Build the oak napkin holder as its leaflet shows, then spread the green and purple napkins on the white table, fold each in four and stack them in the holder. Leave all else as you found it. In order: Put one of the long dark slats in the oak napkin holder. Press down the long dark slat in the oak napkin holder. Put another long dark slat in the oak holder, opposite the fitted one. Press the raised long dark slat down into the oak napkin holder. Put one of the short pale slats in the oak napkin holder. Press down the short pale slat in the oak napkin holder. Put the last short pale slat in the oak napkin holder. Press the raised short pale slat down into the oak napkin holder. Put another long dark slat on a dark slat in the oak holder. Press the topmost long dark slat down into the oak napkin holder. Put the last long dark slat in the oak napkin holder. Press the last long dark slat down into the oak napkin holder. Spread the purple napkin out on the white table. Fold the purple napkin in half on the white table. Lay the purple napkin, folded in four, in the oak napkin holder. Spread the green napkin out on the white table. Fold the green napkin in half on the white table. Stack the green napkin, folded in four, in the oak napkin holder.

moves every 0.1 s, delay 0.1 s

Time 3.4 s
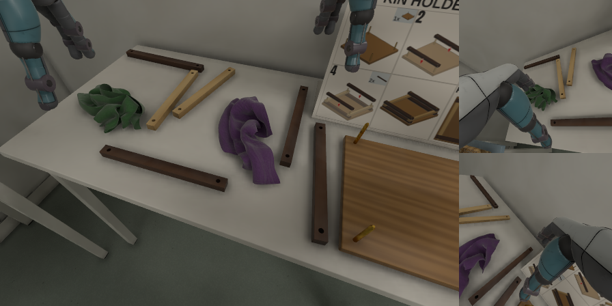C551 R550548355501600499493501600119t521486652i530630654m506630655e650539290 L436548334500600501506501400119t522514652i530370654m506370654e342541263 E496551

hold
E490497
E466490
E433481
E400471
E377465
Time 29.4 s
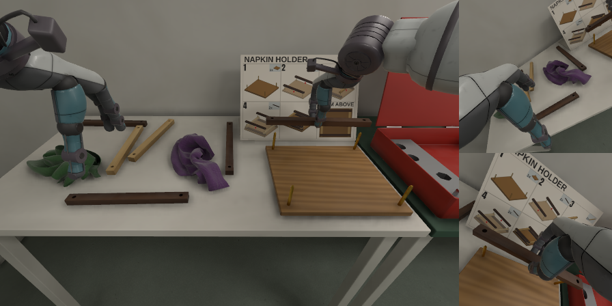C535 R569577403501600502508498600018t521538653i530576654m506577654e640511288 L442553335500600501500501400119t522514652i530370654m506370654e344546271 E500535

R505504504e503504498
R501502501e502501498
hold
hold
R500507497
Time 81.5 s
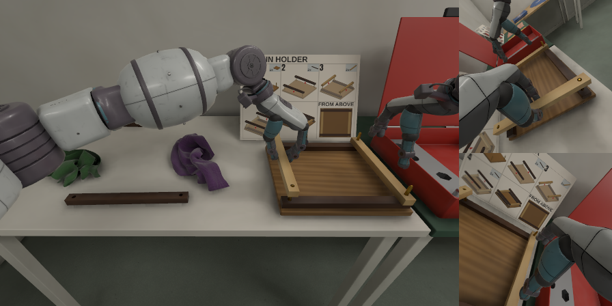C535 R606581373500600500506500600119t522488652i530628654m506628655e667526249 L537587374500600500400500501018t521462653i530424654m506423654e413549326 E500535

Lt501488497i500508498m500504498
L499501500t500501500i500501500m500501500
L499496500i500499500m500499500
L499491500t500501500
L499486500500496500500i500500499m500499500
L499484500500491500500t500501500i500500499
L499489500501487500500t500505500i500495500m500495500
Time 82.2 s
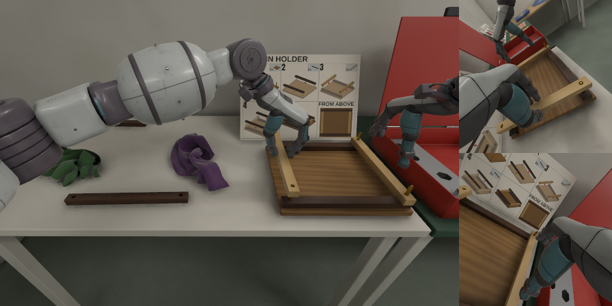C535 R606581373500600500506500600119t522488652i530628654m506628655e667526248 L537583374500600500400500497022t521464653i530422654m506421655e413547326 E500535

L500497500501484500500t500508500i500491500m500491499e490488497
L500500500500482500500t500511500i500488500m500489499
L499499500500482500500t500512500i500488500m500488500
L499500500500482500500t500512500i500488500m500489500
L500500500500482499500t500512500i500489500m500489500e494488498
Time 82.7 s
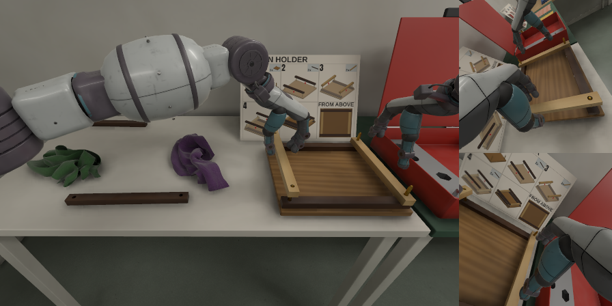C535 R606581373500600500506500600119t522488652i530628654m506628655e667527249 L536581374500600500406500466048t521476653i530408654m506408654e408542324 E500535

L500499500501482499500t500512500i500489500m500489500
L499500499501482500500t500512500i500489500m500489500
L499500500500482500500t500512500i500489500m500488500
L499500500500482500500t500511500i500489500m500488500
L500500500500482501500t500511500i500489500m500488500
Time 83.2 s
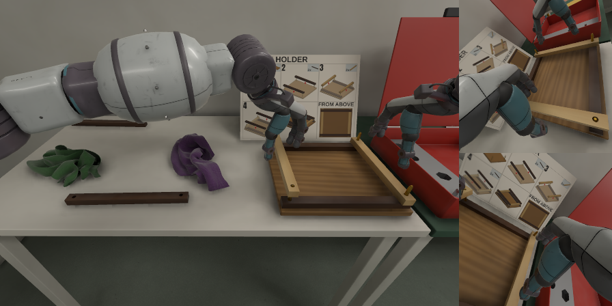C535 R606581373500600500506500600119t522488652i530628654m506628655e667526249 L536581374500600500423500436083t521494653i530391654m506390654e406536324 E500535

L500499500500482501500t500511500i500488500m500489500e504489501
L500499499500482500500t500511500i499492501m500489500
L500500499501482500500i499495501
L499501500501482501500i500496500
L499500500500482501500
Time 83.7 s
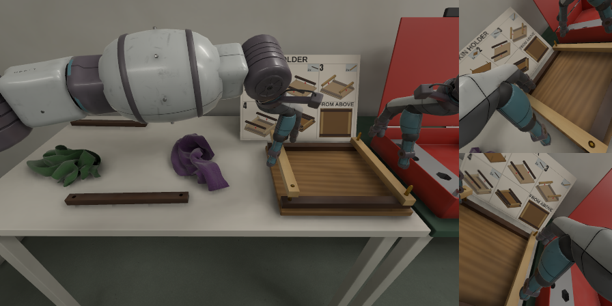C535 R606581373500600500506500600119t522488652i530628654m506628655e667526249 L536581374500600500452500412115t521510653i530376655m506374654e410532325 E500535

L500499500500482500500e511492503
L500499500500482500500
L500499499500483501500
L500500499500483501500
L500500500500483501500
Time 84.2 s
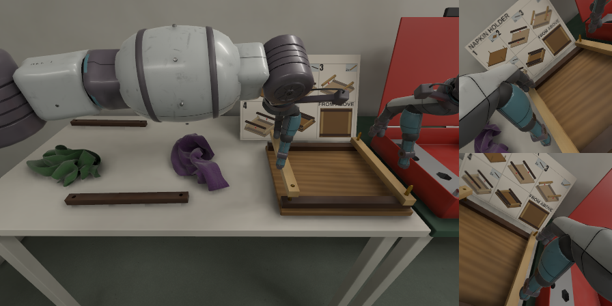C535 R606581373500600500506500600119t522488652i530628654m506628655e667526249 L535581374500600500481500402116t521510653i530374655m506374654e415529326 E500535

L500501500500483501500e515493503
L499502500500487501500
L500503500501491501500
L500509500
L500512500500499500500
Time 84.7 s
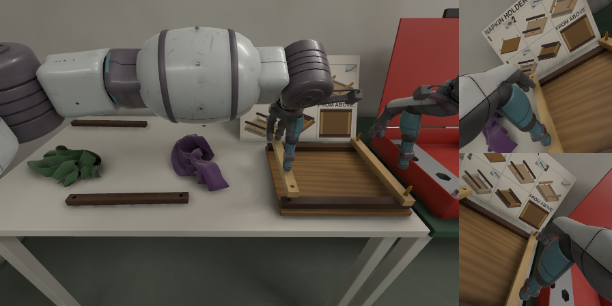C535 R606581373500600500506500600119t522488652i530628654m506628655e667527249 L535582374500600500505500400116t521510653i530374655m506374654e422528328 E500535

L500514500
L500515500
L500516500t501499500
L500521499
L500522499e501508501
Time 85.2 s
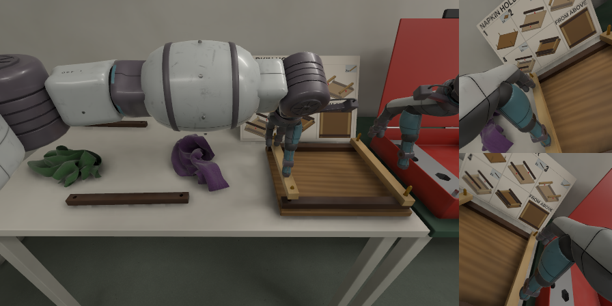C535 R606581373500600500506500600119t522488652i530628654m506628655e667527249 L535588374500600498506498400117t521511653i530374655m506374654e423532328 E500535

L500519499t501498501e501506501
L500520499e501509501
L499522501e499508500
L499523500t502498501i500502501e500509500
L499523500t502497501
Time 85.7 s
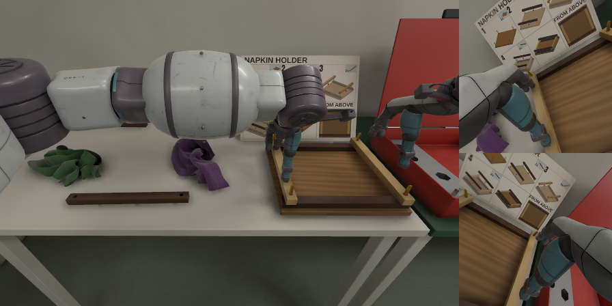C535 R606581373500600501506499600119t522488652i530628654m506628655e667527250 L536591375501600501506501400118t521511653i529373654m506374654e423534329 E500535

hold
Li501503501
L499520501t502499500i501501500m500498500
L499508501t503500500i501500500m500497500
L500492501
L500477501t502500500m500499500e501483499
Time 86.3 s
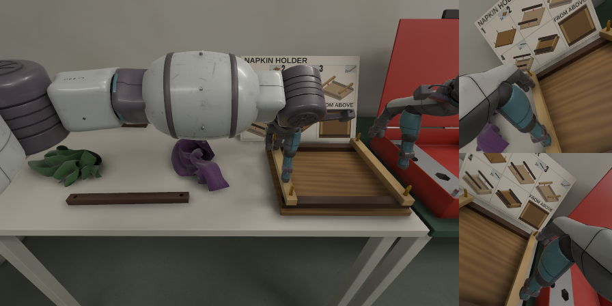C535 R606581373500600500506500600119t522488652i530628654m506628655e667527249 L535591374501600500505500400119t521511652i530372654m506372654e422534329 E500535

L500468500t500501500
L500476498t499501500i500499500
hold
L500500501t499500500
hold
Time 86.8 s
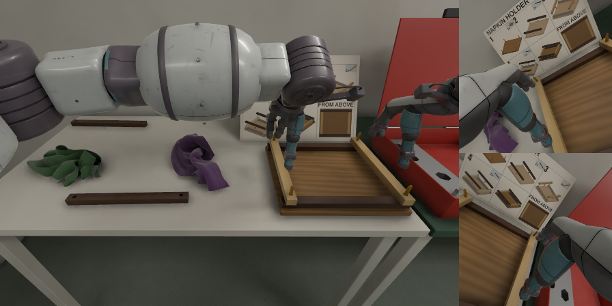C535 R606581373500600500506500600119t522488652i530628654m506628655e667527249 L535580374500600500505500400119t522512652i530372654m506371654e422528328 E500535

hold
hold
R501494499 L494488503t500497501i500503500m500504500
R502489498 L486479507t500493501i500506500m500507500
R502484496e502505497 L471483514t500490501i500508500m500510500e476492493
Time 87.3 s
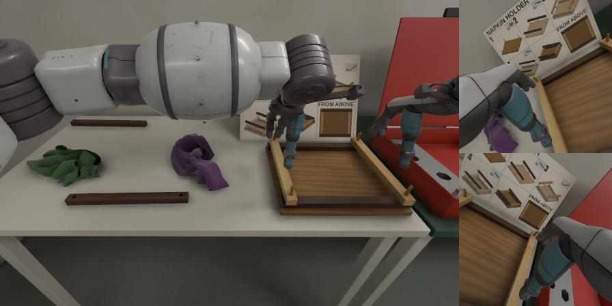C535 R606580373500600500506500600119t522488652i530628654m506628655e667526248 L534579374500600500505500400119t522512652i530374655m506372654e422527327 E500535

R502481494 L458493520500501500500t499489500i500507499m500511500e465499490
R503479494 L451499524t499490499i500507499m500511500e461503488
R504477493500498500500 L450500524t499490499i500509499m500511500e460504486
R507478490500496500500 L451500524500501500500t500490500i500510500m500511500e462503485
R510480487500494500500e504507488 L452500523t500489500i500510500m500511500e465505485
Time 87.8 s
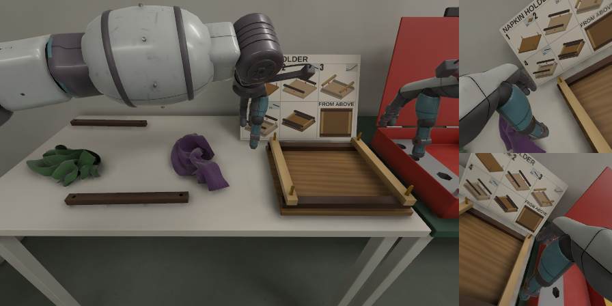C535 R608570369500600500505500600119t522488652i530628654m506628655e668527245 L513574384500600500504500400088t521496653i530387655m506388654e404526322 E500535

R513485486499493500500 L452501523500501500500t500489500i500511500m500511500e468505485
R514491487499492500500 L452500524t500489500i500511500m500511500e469503484
R513493487500491500500 L451500524500501500500t500490500i500511500m500512500
R513495486500491500500 L451501524t500491500i500511500m500512500
R513494486500491500500 L452500524t500491500i500510500m500505500e476505485
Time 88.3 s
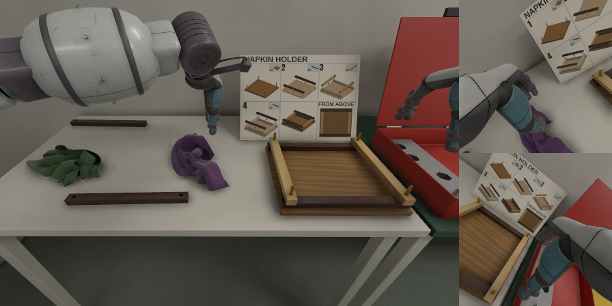C535 R614562362500600500491500600119t522488652i530628654m506628655e670530237 L486574398500600500502500400055t521480653i530404655m506406654e387528314 E500535

R513495487499491500500 L452500524500501500500t500493500i500505500m500504500e479502486
R513496487499491500500 L452500523t500498500i500503500e480503486
R513496487499492500500 L451501523t500498500e482503487
R513495487500492500500 L451500524501501500500t501495499i500506499m500502499e484503488
R513495487500491500500 L451500524t501500500i500501500m500501500e486503489
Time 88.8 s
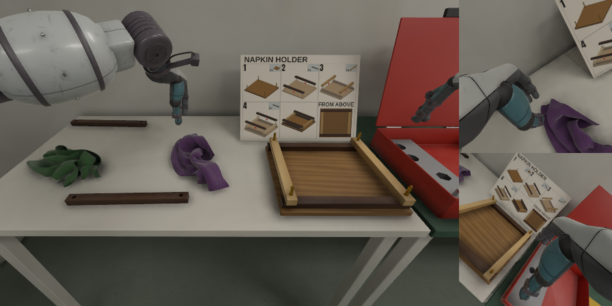C535 R621559355500600500475500597119t521488652i530628654m506628655e672533229 L460574411500600500501500400038t521472653i530413654m506413654e375530306 E500535

R513495486499491500500 L451500524500501500500t500497500i500502500m500501500
R513495487499491501500 L452500523500501500500t500501501i500497501m500500501
R513495487499491501500 L452501523
R513495487500491500500 L452500524501501500500e494502495
R512495487500491500500 L451500524e497501498
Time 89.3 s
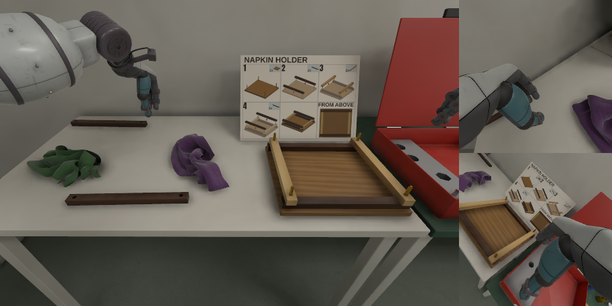C535 R628557348500600500458500591119t521488652i530628654m506628655e673536222 L433575424500600499499499400035t522470653i530414655m506414655e370533302 E500535

R513495486499492500500 L451499524e500502500
R513495487499492500500 L452499524e503502503
R512496487500491500500 L452500523501501500500e505502506
R512496488500492500500 L452501523e507502506
R511495490499493500500 L452499524501501501500
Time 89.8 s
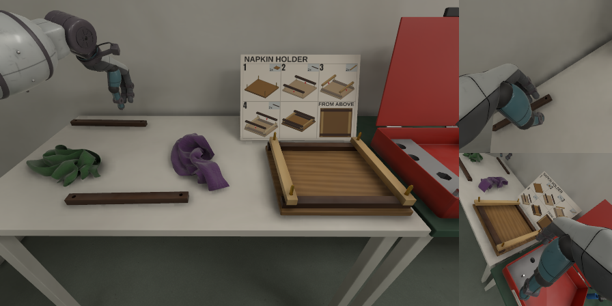C535 R635553340500600501444499583119t521488652i530628654m506628655e673538217 L407574436500600499497499400036t522470654i530414655m506414655e371533303 E500535

R508497492499494500500 L452501524
R507498494499496500500 L454506524
R504499497500498500500 L462518524
L473530523501501501500
L488537518
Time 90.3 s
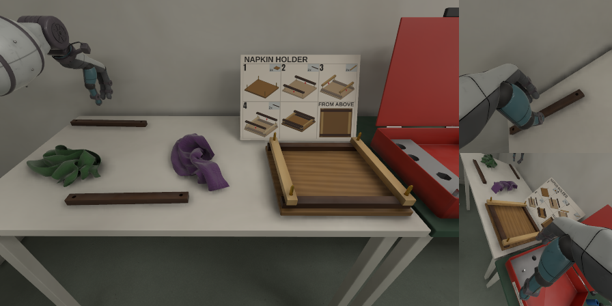C535 R639552336500600500436499577119t521488652i530628654m506628655e674538215 L382577449501600500496500400036t522470654i530414655m506414655e383536312 E500535

R500500500 L499534512
L503520506
hold
hold
hold
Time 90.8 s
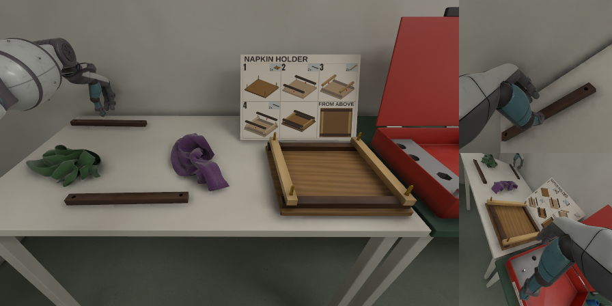C535 R639552336500600500436500577119t521488652i530628654m506628655e674538215 L379590455500600500495500400036t522470654i530414655m506414655e393541317 E500535

hold
hold
R500501501
L500500500
hold
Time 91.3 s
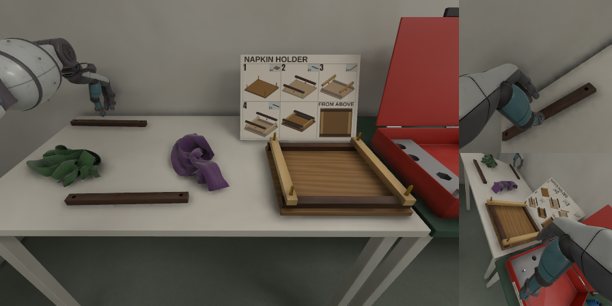C535 R639552336500600500436500577119t521488652i530628654m506628655e674538215 L379590455500600500495500400036t522470654i530414655m506414655e392541317 E500535

hold
L498510500499499500500
L496519499
L497522499500499500500
L498520499
R500500500 L499517499
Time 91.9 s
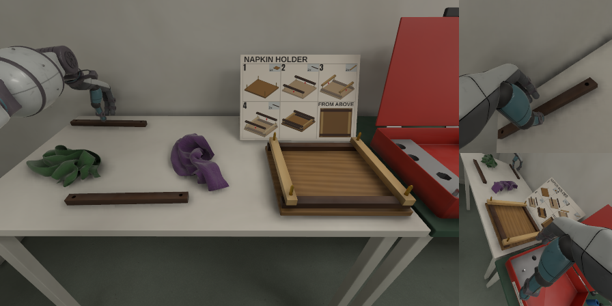C535 R639552336500600500436500577119t521488652i530628654m506628655e673538215 L378596455500600500496500400036t522470654i530414655m506414655e393544317 E500535

L500515500
L500509500
Le499497500
hold
hold
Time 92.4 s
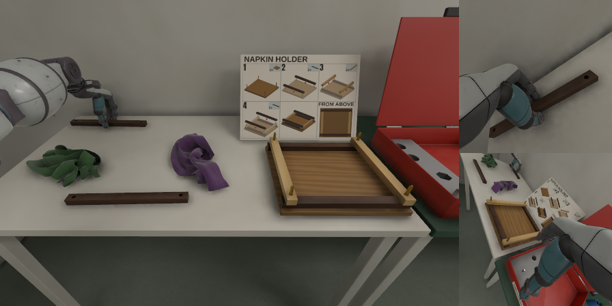C535 R639552336500600500436500577119t521488652i530628654m506628655e674538215 L378603455500600500496500400036t522470654i530414655m506414655e392546317 E500535

hold
Lt500497500i500503500m500503500
Lt500494500i500506500m500506500
L499500500t500494500i500506500
Lt500495500i500507500m500506500
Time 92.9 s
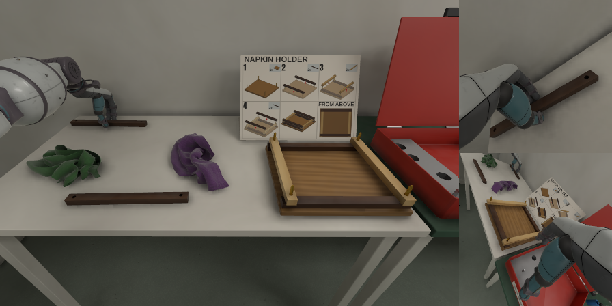C535 R639552336500600500436500577119t521488652i530628654m506628655e674538215 L378603455500600500496500400031t522468654i530416655m506417655e392546317 E500535

Lt500495500i500506500m500505500
Lt500496499i500504499m500502499
L501500500t501483494i500511496m500505497
L501498500t503471489i499517493m500509495
L501489500m500509496
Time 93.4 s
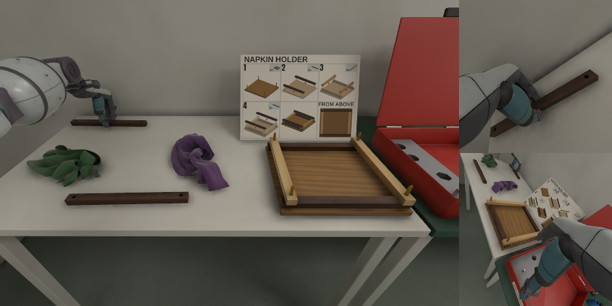C535 R639552336500600500436500577119t521488652i530628654m506628655e674538215 L378603455500600500496500400020t522463653i530423655m506422654e392546317 E500535

L500477500t503470489i499520493m500510496
L500463500t503468488i500522492m501511496
L502452499
L509449497t503469488i500521492m501510496
L518455494t503471489i500520493
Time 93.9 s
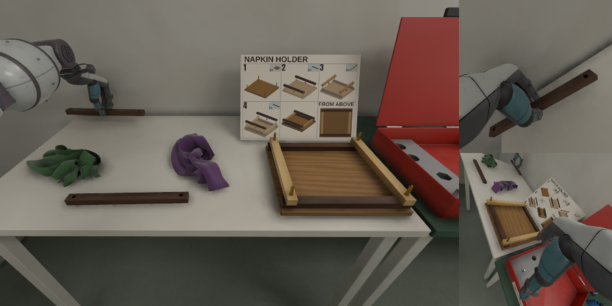C535 R639552336500600500436500577119t521488652i530628654m506628655e674538215 L378588454500600500496500400018t522461653i529423654m506422654e392540317 E500535

L533472490t503473490i500518493m500509496e479487488
L545488486t502474491i500518494e475494484
L551498483499499499500t502475492i499517494m500509497e479497487
L552499482t502476492e485498490
L553499483i499516494m500508497e491498493
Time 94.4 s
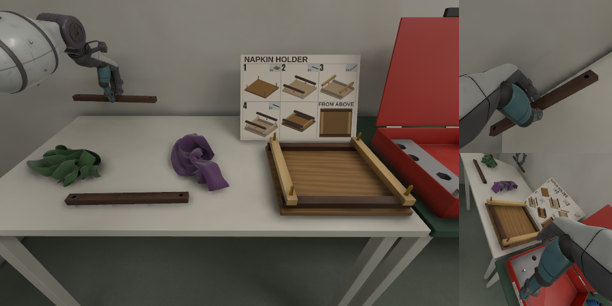C535 R639552336500600500436500577119t521488652i530628654m506628655e674538215 L397575448499600500497500400018t522461653i530423654m506422654e381534311 E500535

L553499483t502477492e495497496
L552499483500500499500t502478493i500515495e498497499
L552500483e501497501
L552498484e504496502
L553498483e508497506
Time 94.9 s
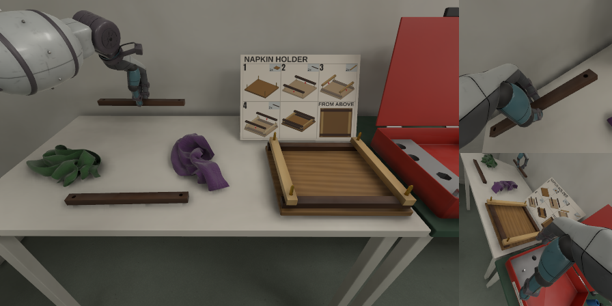C535 R639552336500600500436500577119t521488652i530628654m506628655e674538215 L425574439500600500498500400018t522461653i530423654m505422654e378532308 E500535

L552499483499500500500e510495506
L552500483
L552498483500499500500
L552499483e516496510
L551499483e517494510
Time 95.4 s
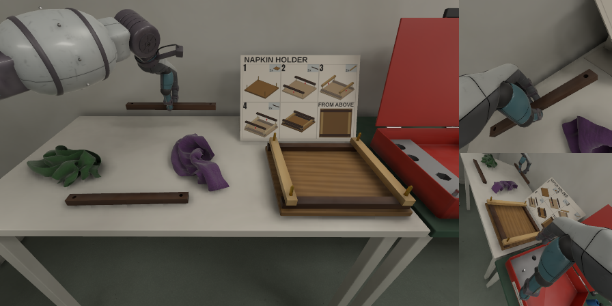C535 R639553336500600500436500577119t521488652i530628654m506628655e674538215 L454574430500600500498500400018t522461653i530423654m505422654e384530312 E500535

L552499483e520494511
L552498483e522497512
L552498483499500500500e524496512
L552500484e527497513
L553498485e530494513
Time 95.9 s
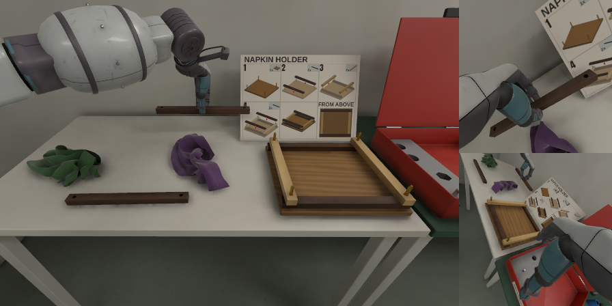C535 R639552336500600500436500577119t521488652i530628654m506628655e674538215 L482573420500600500499500400018t522461653i530423654m505422654e395528318 E500535

L553499485e532496513
L553498487500499500500e535496513
L553500488e537495512
L553499490e538497511
L554499491e541497510
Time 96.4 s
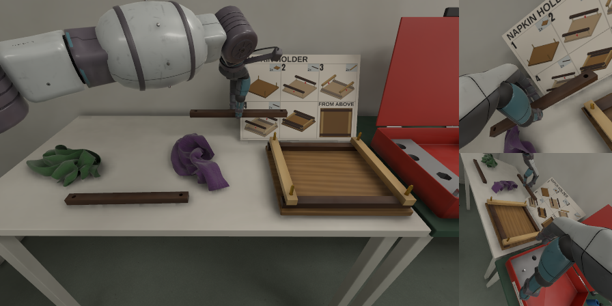C535 R639552336500600500436500577119t521488652i530628654m506628655e674538215 L511573413500600499500499400018t522461653i530423654m505422654e413525325 E500535

L554500492e543499509
L554499494501500500500e546498508
L554500495501499500500e548498506
L555499495e550498504
L555499495e549498501
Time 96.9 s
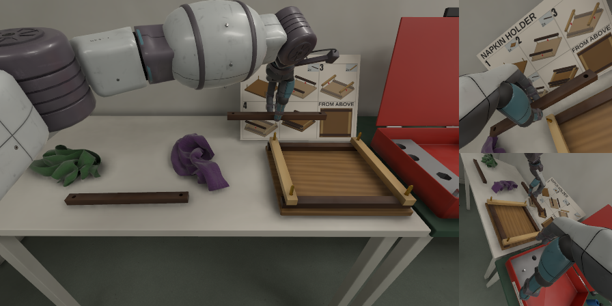C535 R639552336500600500436500577119t521488652i530628654m506628655e674538215 L540573409499600500501500400018t522461653i530423654m505422654e438524330 E500535

L553500495e551501500
L550500496e548500497
L540504497e538501496
L526506498
L512505499
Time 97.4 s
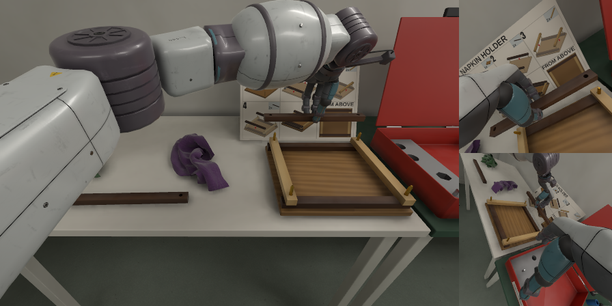C535 R639552336500600500436500577119t521488652i530628654m506628655e673538215 L568573406499600499501499400018t522461653i530423654m505422654e464524329 E500535

hold
hold
hold
hold
hold
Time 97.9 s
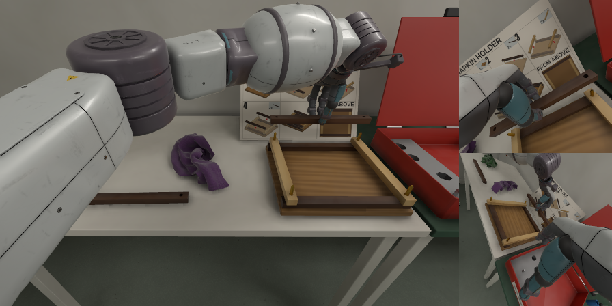C535 R639552336500600500436500577119t521488652i530628654m506628655e674538215 L571574406500600500501500400018t522461653i530423654m505422654e467525329 E500535

L501509495
L501518491500501500500
L500519493
L500515497
L500513499
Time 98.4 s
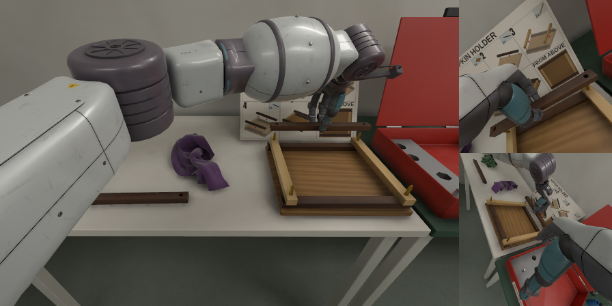C535 R639552336500600500436500577119t521488652i530628654m506628655e674538215 L571580404500600500500500400018t522461653i530423654m505422654e465528329 E500535

L500513500
L500513500e499504500
L500512500e500503500
L501507499
hold
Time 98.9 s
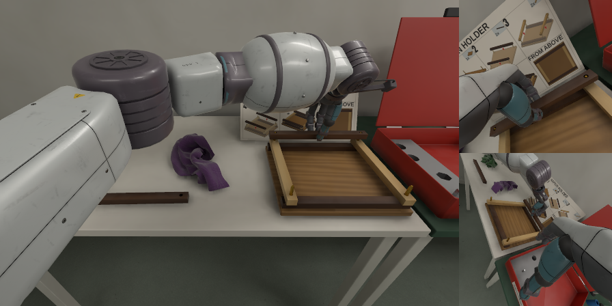C535 R639552336500600500436500577119t521488652i530628654m506628655e674538215 L571587404500600500500500400018t522461653i530423654m505422654e465531329 E500535

hold
L501501500t501488497i500508498m501504499
L501499500t500501500i500501500m500501500
L501494500i500499500m500499500
L501489500500501500500
L500485499500505500500t500500499i500499500m500499500
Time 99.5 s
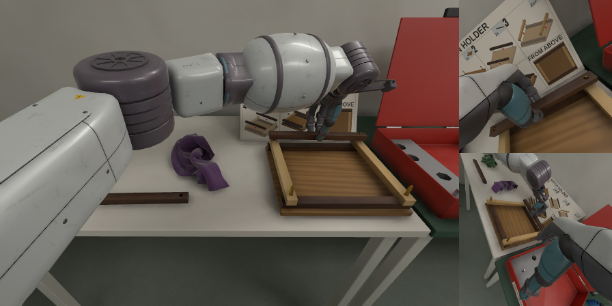C535 R639553336500600500436500577119t521488652i530628654m506628655e674538215 L571586404500600500500500400022t521464653i530421655m505421655e465531329 E500535

L499485499500510500500t500501500i500499500m500499500
L499491500500515500500t500505500i500495500m500495500
L500498501500518499500t500508501i500491500m500491500e483501502
L499501502499518499500t500511500i500489500m500489500
L499500501499518500500t500512500i500488500m500488500
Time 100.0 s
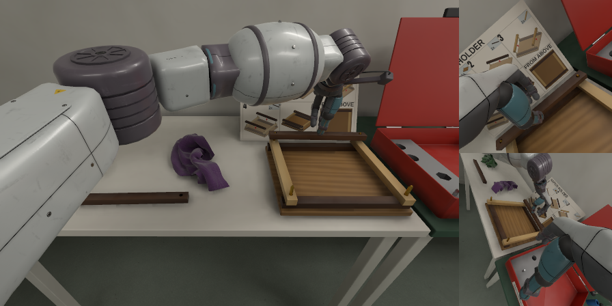C535 R639552336500600500436500577119t521488652i530628654m506628655e674538215 L571581404500600500475500403033t521468653i530415655m505415654e460529330 E500535

L500499500500519500500t500512500i500489500m500489500
L500500500500519499500t500512500i500489500m500489500
L500500500500518499500t500512500i500489500m500489500
R500500500 L499500500499518500500t500512500i500489500m500489500e492506500
L500500500499519500500t500512500i500488500m500489500
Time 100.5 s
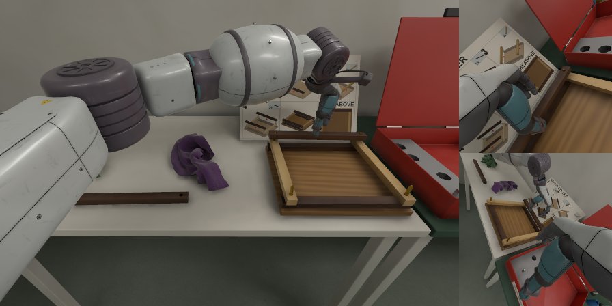C535 R639552336500600500436500577119t521488652i530628654m506628655e674538215 L571581404499600500444500417069t521486653i530398655m505397654e454534331 E500535

L500499501500519499500t500512500i500489500m500489500
L500501500500518499500t500511500i500489500m500488500
L500500501500518500500t500511500i500489500m500488500
L500500501499518500500t500511500i500489500m501489500
L500499500499519500500e507506500
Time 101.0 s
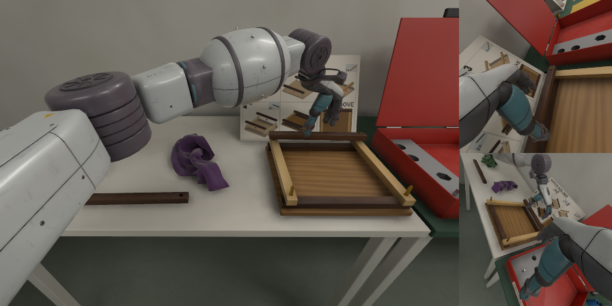C535 R639552336500600500436500577119t521488652i530628654m506628655e674539215 L571581404500600501418500442105t521504653i530379655m505379655e453539331 E500535

L500500500500519500500
L500500500500518500500
L500500500500518500500
L500500500500518500500
L500500500499517500500e516498498
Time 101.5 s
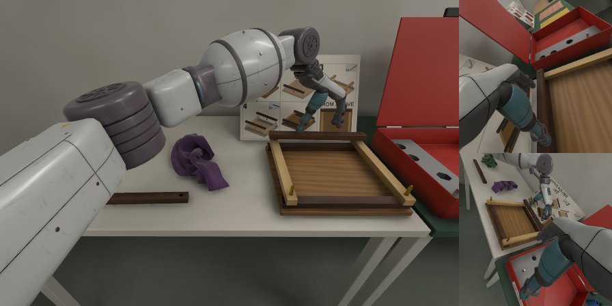C535 R639552336500600500436500577119t521488652i530628654m506628655e674538215 L571581404500600501403500474115t521510653i530374655m506374655e458542331 E500535

L500501500499515500500e516490499
L500503500500510500500
L499507500500506500500e504498499
L499511501e502498500
L500512501e500499500
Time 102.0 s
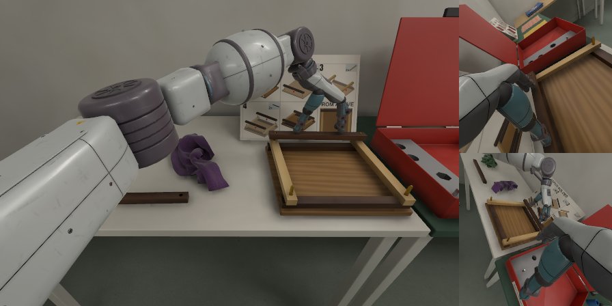C535 R639552336500600500436500577119t521488652i530628654m506628655e674538215 L571583404500600500400500495116t521510653i530374655m506374655e464541330 E500535

L500514500
L500516500
L500520501500500500500t501499500
L500522501
L500522501t502498501
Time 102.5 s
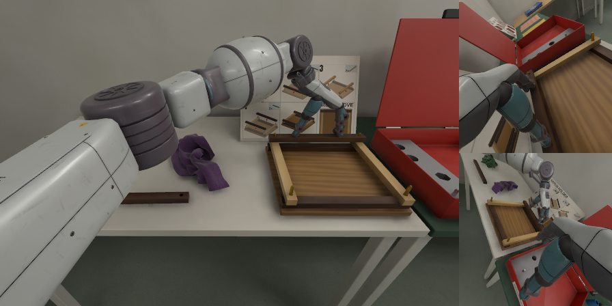C535 R639552337500600501436499577119t521488652i530628654m506628655e674539216 L571587404501600501400501495117t520511652i529373655m506374655e464542331 E500535

Lt503498501i501501500
R501503504499500500500
Lt504497501m499499500
L499520502t504498501i502498499m500498500
R502502503 L499510502t505499501i502496499m500497500
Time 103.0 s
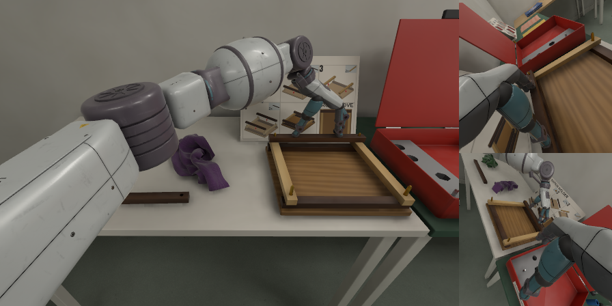C535 R639552337500600500436500577119t521488652i530628654m506628655e674539217 L571587404501600501400501495117t520512652i529375655m506374655e464543331 E500535

L500498502e500493500
L500486501i502496498e499480500
L500477500e500476499
L499480499t499501500i499499500
Lt497501499
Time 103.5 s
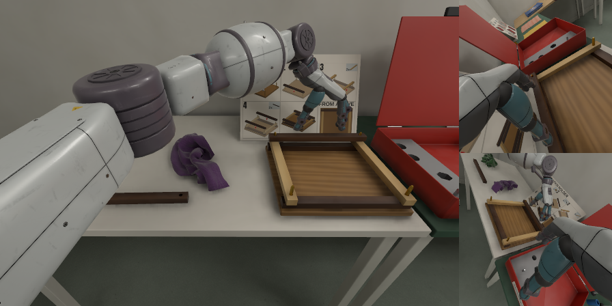C535 R639552336500600500436500577119t521488652i530628654m506628655e674538215 L571580404500600500400500495118t524511653i531374655m506371655e464536330 E500536

Li499497499
hold
hold
hold
L500499499
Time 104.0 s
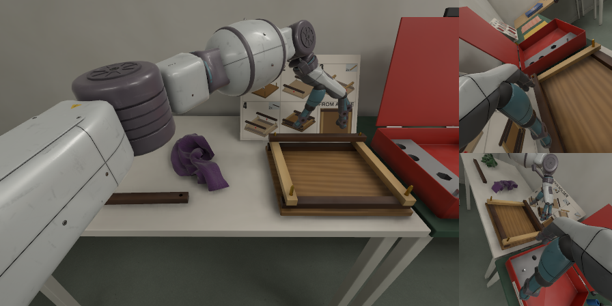C535 R639552336500600500436500577119t521488652i530628654m506628655e674538215 L571579404500600500400500495119t521512652i530371654m506371655e464535330 E500535

L500499499
hold
hold
hold
L492490497500497500500t500495502i500503501m500503500
L481483493500494500500t500491502i500506501m500507500
